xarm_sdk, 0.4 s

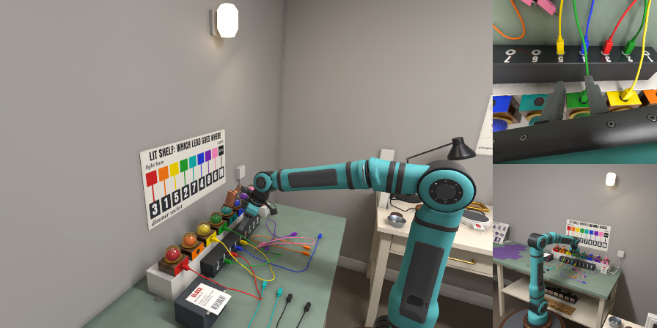R 651 131 125, 37 23 -90, -54 84 -1, 30. Camera 5 828 681, 64 -71 -29, -74 -67 1
arm.set_servo_cartesian([651.0, 130.8, 125.5, -179.6, 26.0, -147.3])
arm.set_gripper_position(230)

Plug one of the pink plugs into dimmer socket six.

arm.set_servo_cartesian([607.4, 73.3, 80.8, -179.8, 25.9, -115.0])
